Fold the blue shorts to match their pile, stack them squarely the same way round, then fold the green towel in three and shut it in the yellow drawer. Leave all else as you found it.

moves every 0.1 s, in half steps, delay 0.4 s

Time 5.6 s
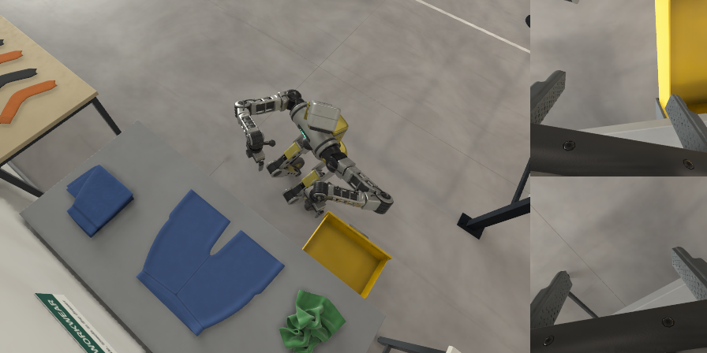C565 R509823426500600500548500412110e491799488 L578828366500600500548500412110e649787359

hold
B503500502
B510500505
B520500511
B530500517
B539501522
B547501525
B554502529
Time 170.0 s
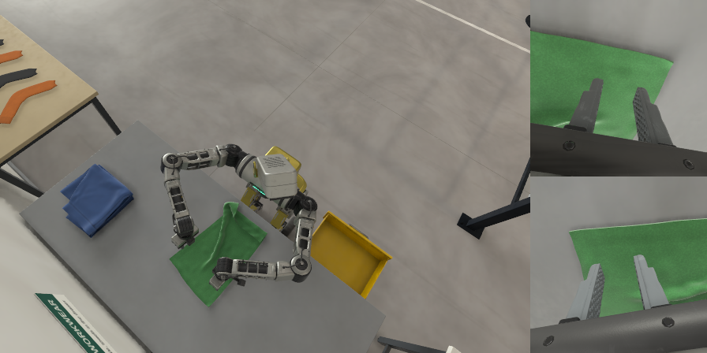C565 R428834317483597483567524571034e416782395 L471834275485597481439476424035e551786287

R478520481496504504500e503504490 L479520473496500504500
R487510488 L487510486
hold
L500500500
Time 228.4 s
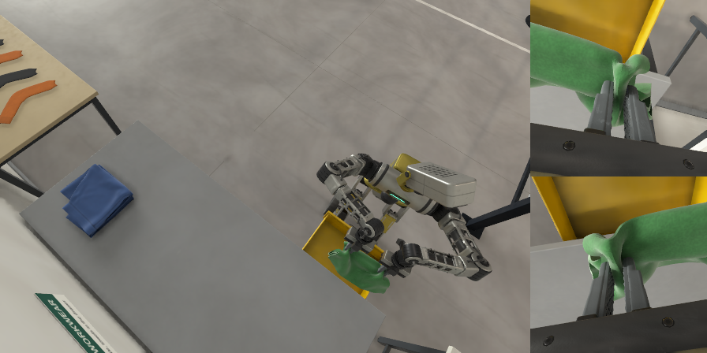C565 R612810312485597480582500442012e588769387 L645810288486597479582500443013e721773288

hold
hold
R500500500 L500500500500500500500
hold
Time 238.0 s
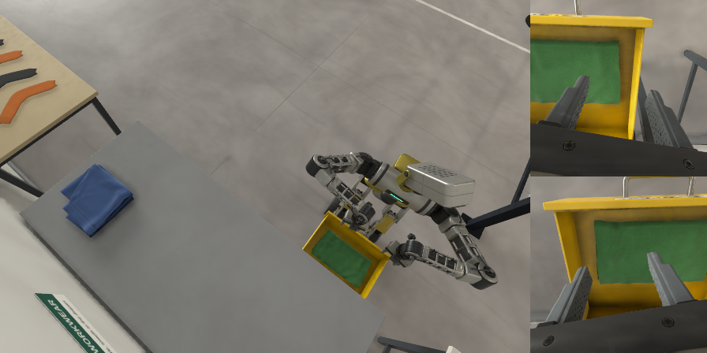C565 R628832344500600500590500457062e580776397 L671832306499600500562500422062e740784281

hold
hold
R502504504500494498460
R503510508500486498460
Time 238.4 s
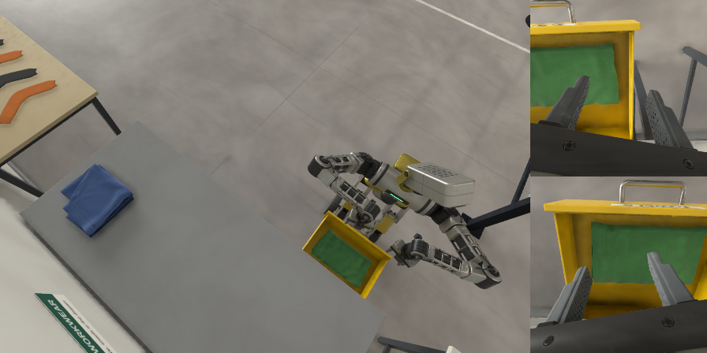C565 R630830344500600500592500460062e580776396 L674830306500600500559500419062e741784282

R503514512500480500460
R504518517500474500473
R506520519500468500500
R508522521500466500500
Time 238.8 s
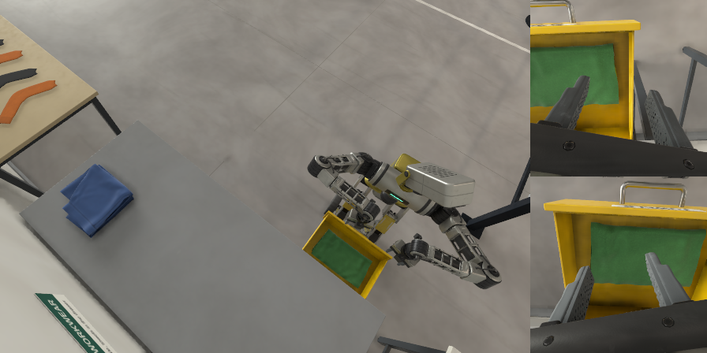C565 R631831345500600500594500465026e580777396 L674830306500600500559500419062e741784282

R507522523500466500500e495508507
R506522521500466500500 Le502494502
R506522521500466500500
R508522521500466500500
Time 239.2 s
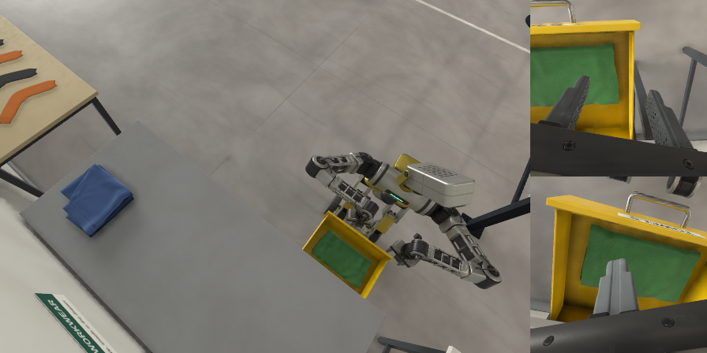C565 R632835349500600500599500487000e578780397 L674830306500600500559500419062e741784282

R507522523500466500500
R507522523500466500500
R508522521500464500500
R508522521500464500500
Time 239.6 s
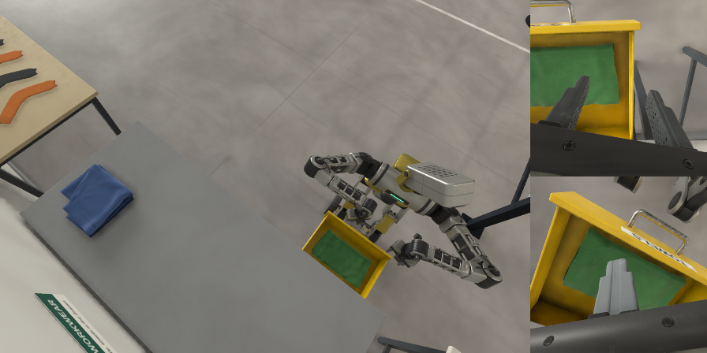C565 R633840353500600500599500513000e577782398 L674830306500600500559500419062e741783282

R506522521500466500500
R506522521500468500500
R508520519500470500500
R506518519500472500500
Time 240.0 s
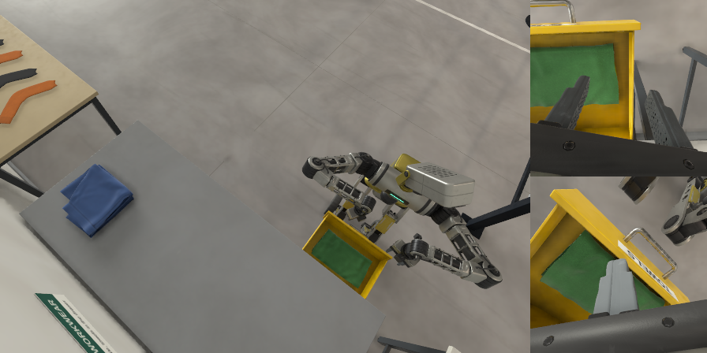C565 R635845358500600500592500539000e575786399 L674830306500600500559500419062e741783282

R504516515500476500500
R503512510500482500500
hold
hold
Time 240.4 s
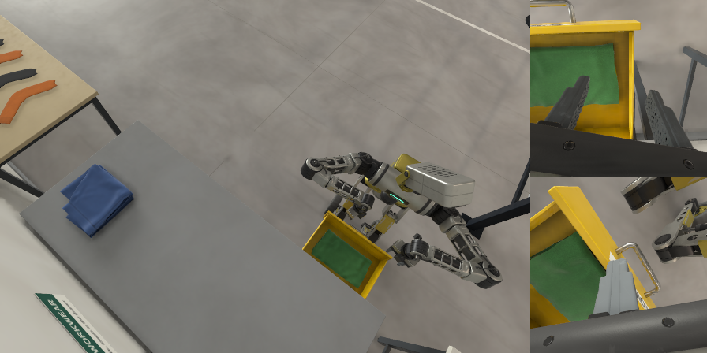C565 R636850363500600500580500560000e574789400 L674830306500600500559500419062e741783282

R500500500
hold
hold
R500508500500498500500e502496498
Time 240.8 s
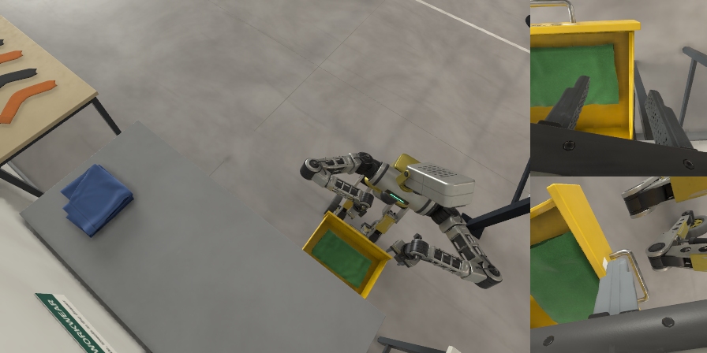C565 R637851364500600500575500566000e574790400 L674830306500600500559500419062e741783282

R500516500
R500522500500496500500
R500526500502496500500
R498532498502496500500
R496536496500494500500
R496536498500492500500
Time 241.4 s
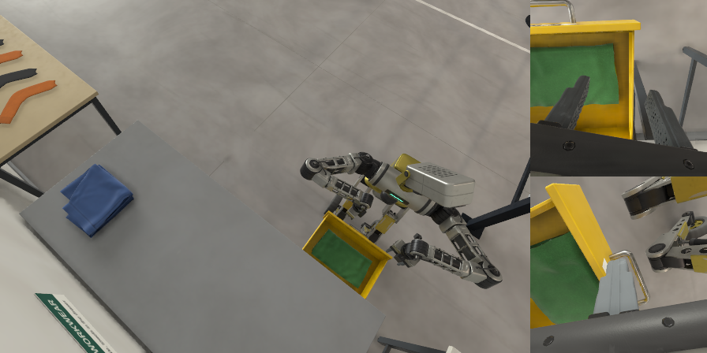C565 R637853364500600500574500567000e574791399 L674830306500600500559500419062e741783282

R496536496500494500500
R497534494498496502500
R493534493496496504500
R489534489496498504500
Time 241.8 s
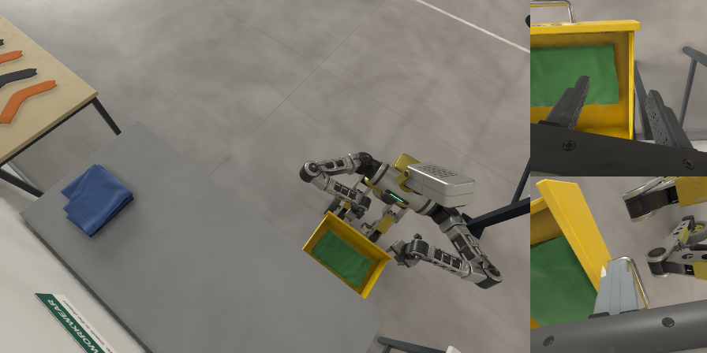C565 R636862364500600501571499570000e573796397 L674830306500600500559500419062e741783282

R488530484493500505500
R484520478489500509500
R479510471484500512500
R474506467482500514500
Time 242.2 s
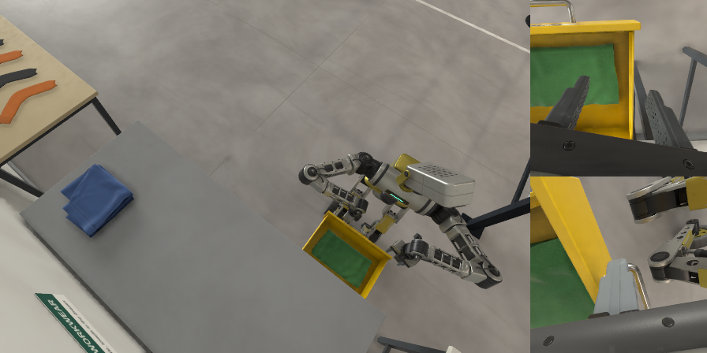C565 R635869362499600499569502572000e573800396 L674830306500600500559500419062e741783282

R472504465482500514500
R472502467484500512500e502496498
R472502467484500512500e502492496
R472502467484500512500e502496496
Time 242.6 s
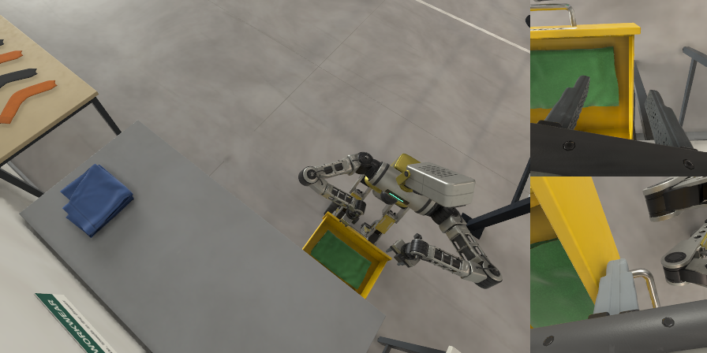C565 R631872357491599490568513572000e573802395 L674830306500600500559500419062e741783282

R472500467484500512500e500504500
R474500467484500512500e500502498 L500502498
R472500467484502512500e500504498
R472500467484502514500e501504494
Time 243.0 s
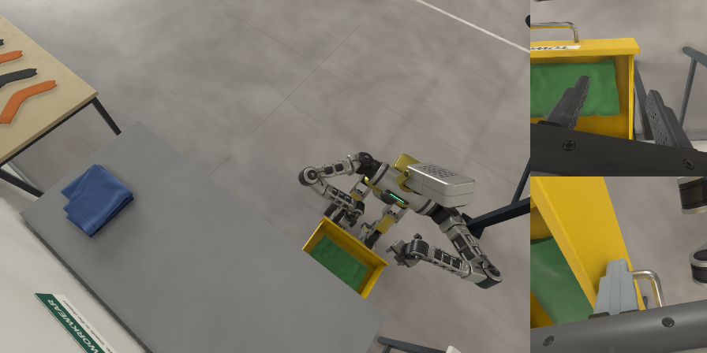C565 R625873349481595476566530569000e574801395 L674830306500600500559500419062e741783282

R472500467484500514500
R474500467482500514500
R474500467483500512500
R474500467484500512500
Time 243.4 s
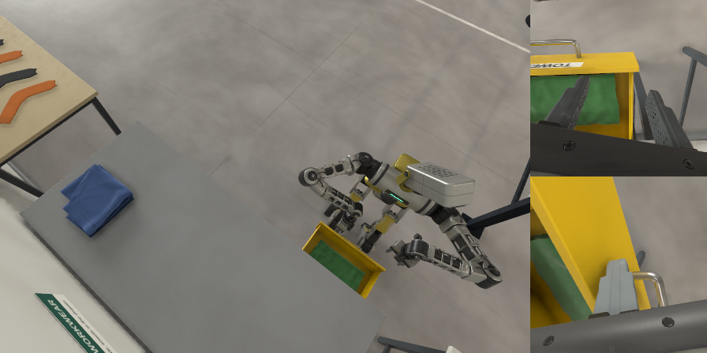C565 R620873343474591467563542565000e574802394 L674830306500600500559500419062e741783282

R474500467484500512500
R474500467482500514500
R474500467482502514500
R475500469487502511500
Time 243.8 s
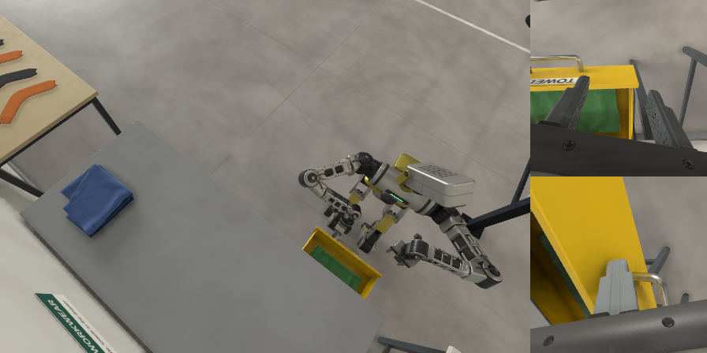C565 R614874336465583456558556559000e574804393 L674830306500600500559500419062e741783282

R473500469489500509500e503500494
R475500469489500509500
R475500469489500509500
R475500469489500509500
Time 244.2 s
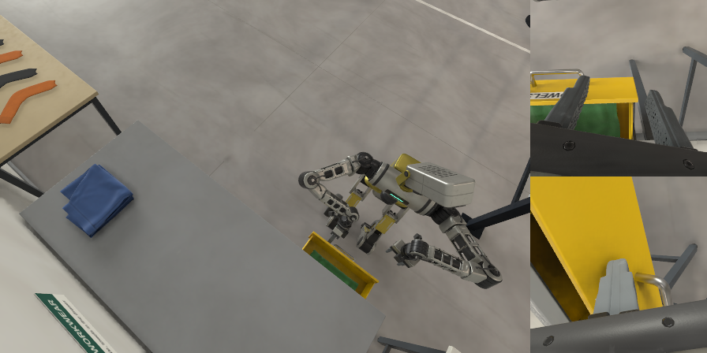C565 R608874328456572446552569551000e574807392 L674830306500600500559500419062e741783282

R475500469489500509500
R477500471491500507500
R479498475491500507500
R484498480493500507500
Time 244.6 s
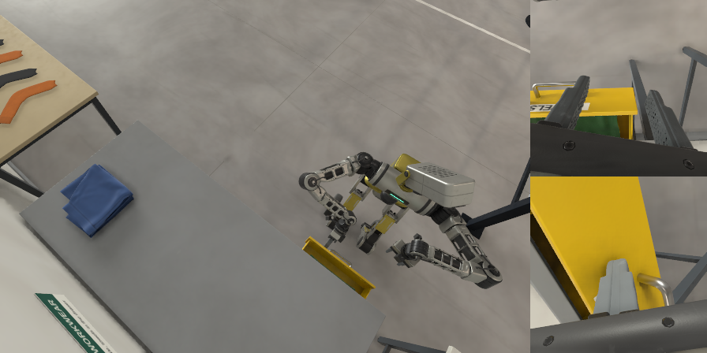C565 R603874322453565441547575546000e575808391 L674830306500600500559500419062e741783282

R488498484493500505500
R493500491
hold
hold
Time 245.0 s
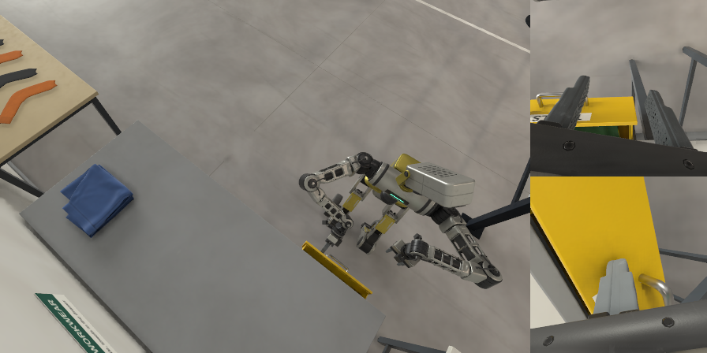C565 R598874316449558436542581540000e575809390 L674830306500600500559500419062e741783282

hold
R496500496
R493500493e503492494
R491500491e503490494
R491500489e502500496
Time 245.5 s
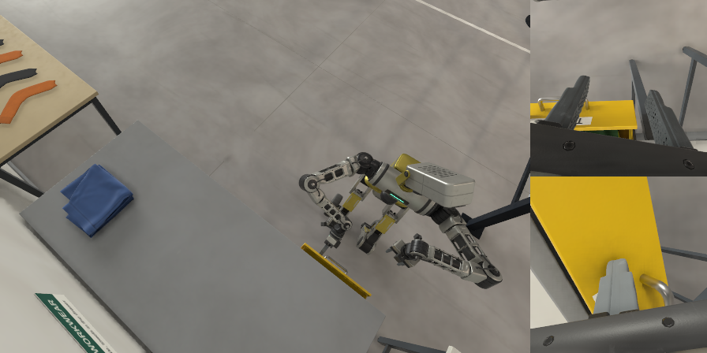C565 R597874314448556435541583539000e575810390 L674830306500600500559500419062e741783282

R491500489e500502500
R493500491e502500496
R493500491498502502500
R491500489
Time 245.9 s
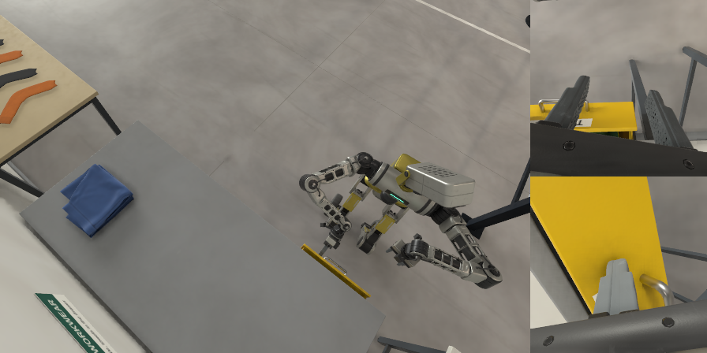C565 R596874313448556435541582539000e576809389 L674830306500600500559500419062e741783282

R491498489
R493498489
R493498489
R491498489
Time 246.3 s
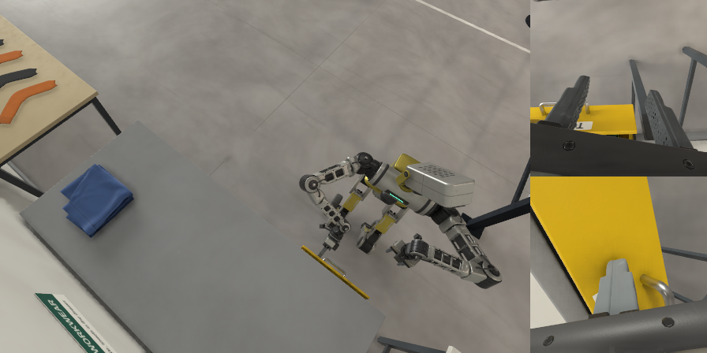C565 R594874311448555435541583538000e576809389 L674830306500600500559500419062e741784282

R491498489
R493498489
R493498489
R493498489
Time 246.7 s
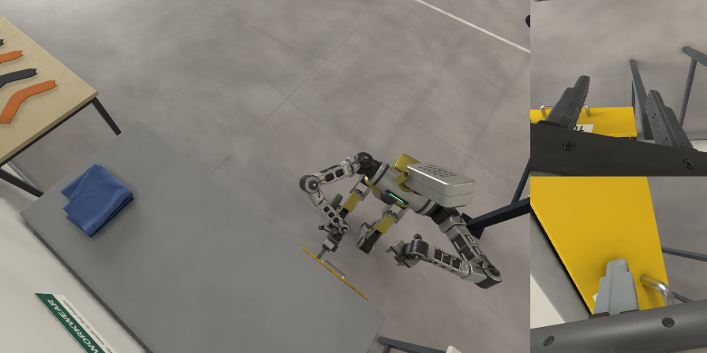C565 R593874309448556435541583538000e576808388 L674830306500600500559500419062e741784282

R493498489498500502500
R493498489
R493498489
R493498489
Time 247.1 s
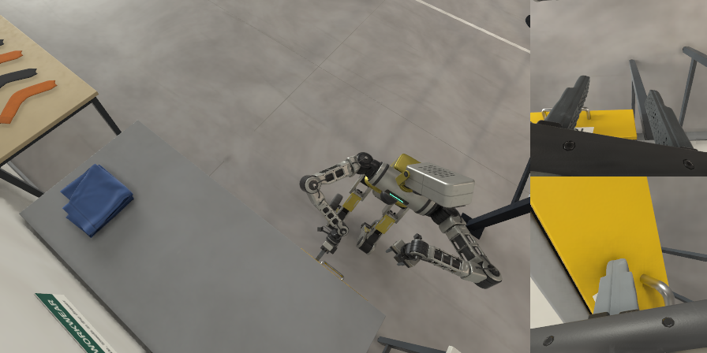C565 R591874307448556435541583538000e576808388 L674830306500600500559500419062e741784282

R493498491
R493498489
R491498489
R493498489498500502500
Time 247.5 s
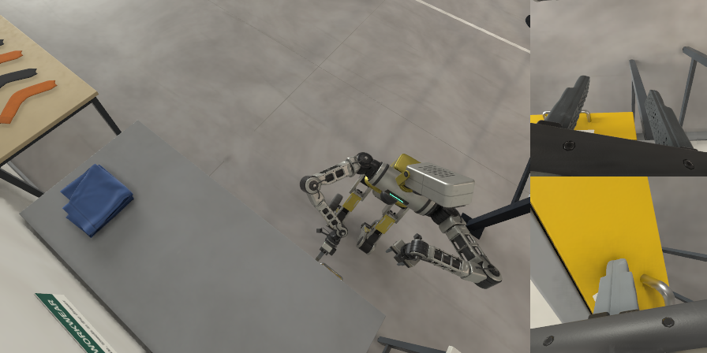C565 R590874305447555435541583537000e576809388 L674830306500600500559500419062e741784282

R489498487
R500500500498500500500
hold
hold
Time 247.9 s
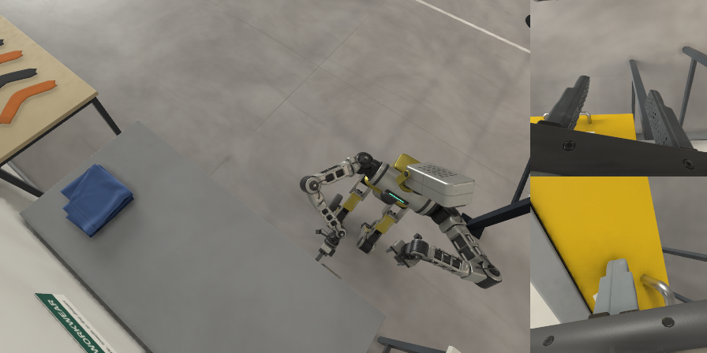C565 R589874304447555435540583537000e576809387 L674830306500600500559500419062e741784282

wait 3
R516496520502500498500
R532494540504500496500
R539494549504500496500
R541494549505500494500e497494508
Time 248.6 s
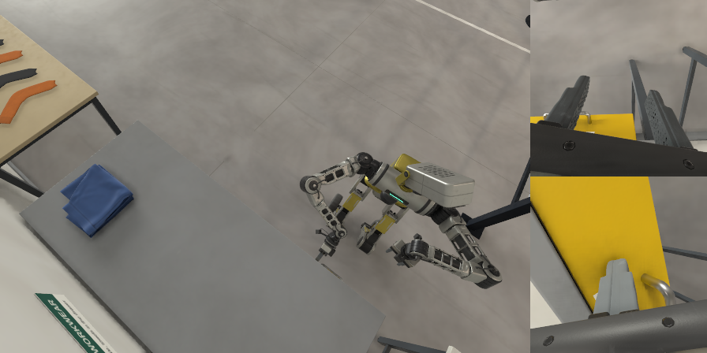C565 R589874304447554435541584537000e576809388 L674830306500600500559500419062e741784282

R541494549507500495500e495488506
R535494546506500497500
R521498529504500496500
R507500509
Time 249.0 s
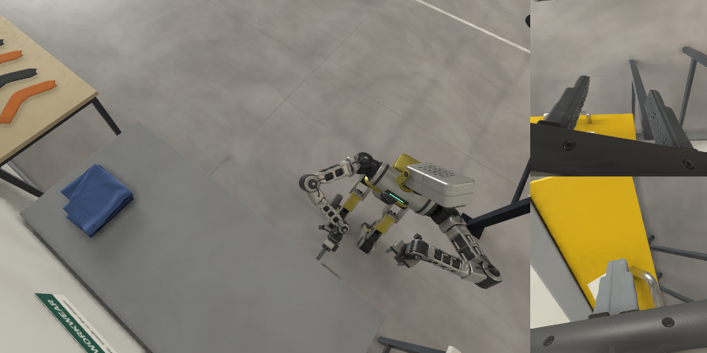C565 R596872312449557436543582539000e575808390 L674830306500600500559500419062e741783282

hold
hold
R502494504500506496540
R503488512503510490540
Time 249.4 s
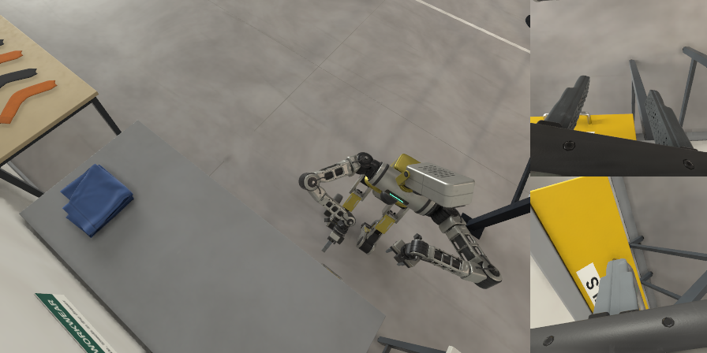C565 R602871320451561438545579542000e575807391 L674830306500600500559500419062e741784282

R504480517504514486540
R506476521502518482540
R507470525503522478540
R507468529505524476531
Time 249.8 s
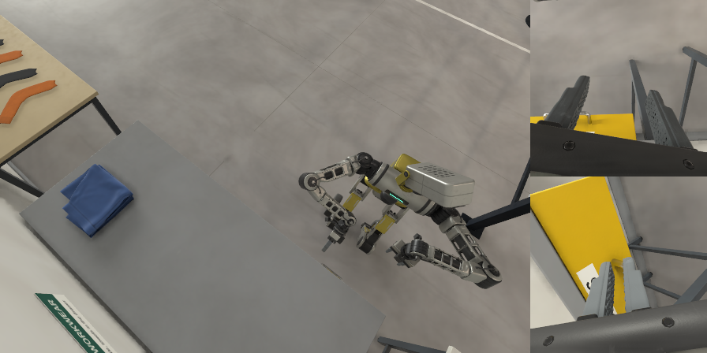C565 R602869322451564442551576541051e575807392 L674830306500600500559500419062e741784282

R507468529505526476500
R507468529505526476500
R509468529505524476500
R509468529505524476500
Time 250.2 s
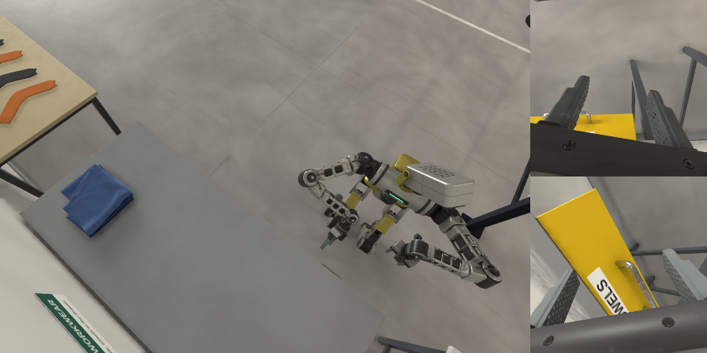C565 R604864327453572450567567534110e573804395 L674830306500600500559500419062e741784282

R509466527505526476500e496478518
R509466527505526474500e498480520
R509468527503524474500e497484526
R509468529503524476500
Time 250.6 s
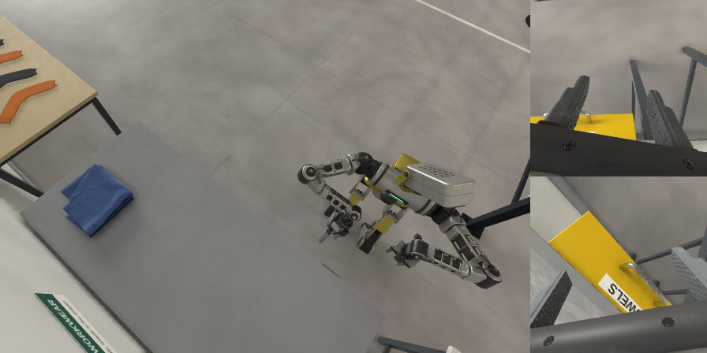C565 R606856334459583462584550519110e572801399 L674830306500600500559500419062e741784282

R511466527505526476500
R511468527505526476500
R509470525504522478500
R507472523504520480500
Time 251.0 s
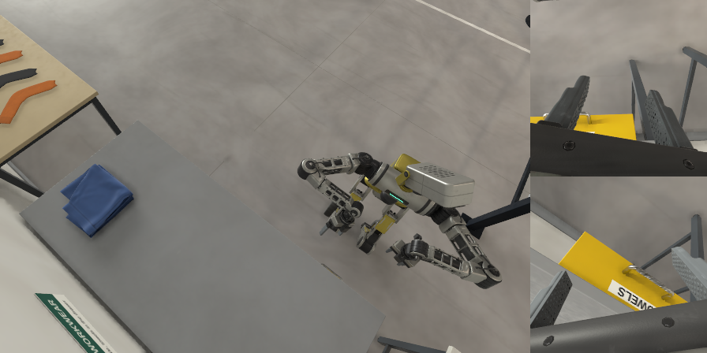C565 R607849339468590470594535505110e572797405 L674830306500600500559500419062e741784282

R508478517504516484500
R507484513501512488500
R503490506501506494500
hold
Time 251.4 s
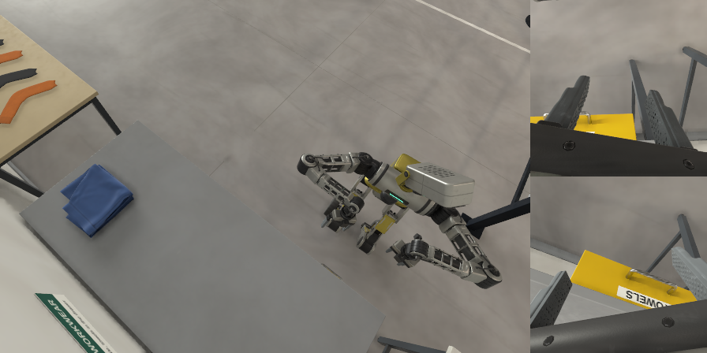C565 R610842345479595478598519489110e571795409 L674830306500600500559500419062e741783282

hold
hold
hold
hold
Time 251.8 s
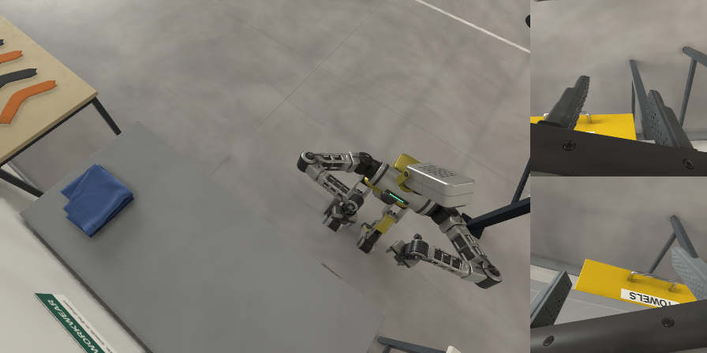C565 R611840347483597480598513484110e571794411 L674830306500600500559500419062e741783282

hold
hold
hold
hold
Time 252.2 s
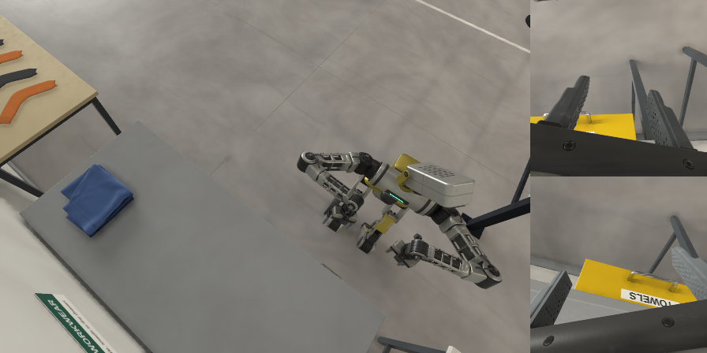C565 R611840347483597480598514484110e571794411 L674830306500600500559500419062e741783282

hold
hold
hold
hold
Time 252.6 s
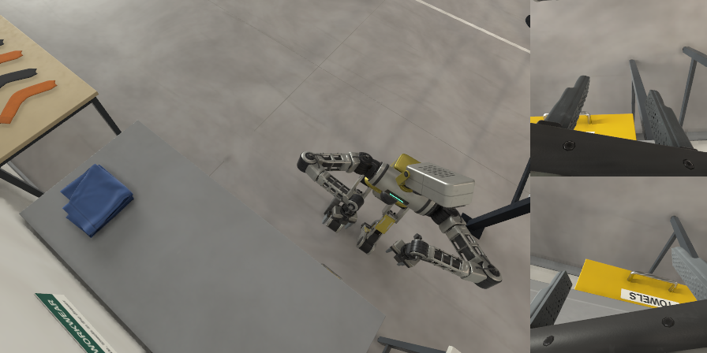C565 R611840347483597480598514484110e571794411 L674830306500600500559500419062e741783282

done
